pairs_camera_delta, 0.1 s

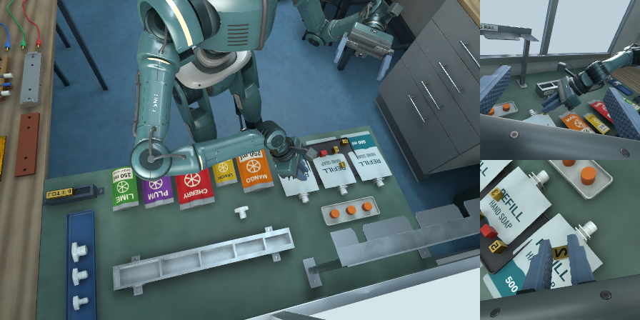R 193 41 866, 55 50 67, -26 86 -44, 19. L 314 -248 744, -42 83 -36, -91 -41 9, 110. Base. Camera 879, 8 -43 -90

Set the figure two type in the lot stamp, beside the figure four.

R: position x=-51 y=+19 z=-17 rotation rx=+0.2 ry=-1.1 rz=-2.2 grip=-19 | L: position x=+0 y=+0 z=+0 | base forward=+0 left=+0 turn_left=+0.0
